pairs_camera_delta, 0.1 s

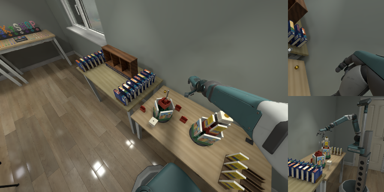R 302 -52 629, 18 38 91, 1 -92 38, 47, tips 15 4 125, 15 90 125, 6 43 74. Base. Head 55 50. Camera 873, 0 -64 -77

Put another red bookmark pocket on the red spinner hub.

position x=-66 y=-6 z=+20 rotation rx=-1.5 ry=-3.5 rz=-8.1 thumb thumb_x=+0 thumb_y=+0 thumb_z=+0 index index_x=+0 index_y=+0 index_z=+0 middle middle_x=+0 middle_y=+0 middle_z=+0 | base forward=+0 left=+0 turn_left=+0.0
